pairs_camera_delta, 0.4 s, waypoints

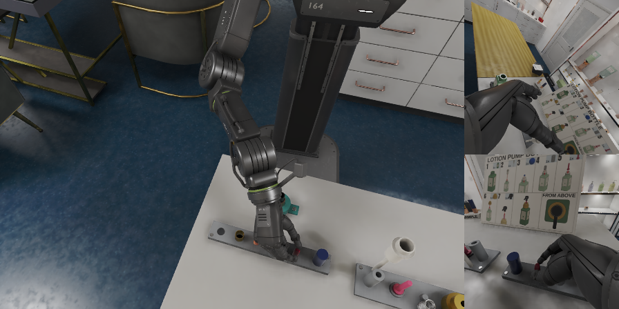R 123 187 612, 62 64 46, -38 75 -54, 6, tips 13 26 105, 13 54 105, 5 36 62, -8 34 55, -18 33 50. L 394 -88 351, -67 73 -12, -74 -67 4, 81, tips 13 10 103, 18 -89 104, 3 -89 105, -11 -90 102, -24 -88 86. Base. Camera 640, 0 -58 -81

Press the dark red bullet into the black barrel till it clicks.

R: position x=+0 y=+2 z=+3 rotation rx=+0.1 ry=+0.0 rz=+0.0 grip=-5 thumb thumb_x=+0 thumb_y=+8 thumb_z=-2 index index_x=+1 index_y=-6 index_z=-1 middle middle_x=+0 middle_y=+0 middle_z=-2 ring ring_x=+0 ring_y=+0 ring_z=-2 little little_x=+1 little_y=+0 little_z=-1 | L: position x=+0 y=+0 z=+0 rotation rx=-0.1 ry=+0.0 rz=+0.0
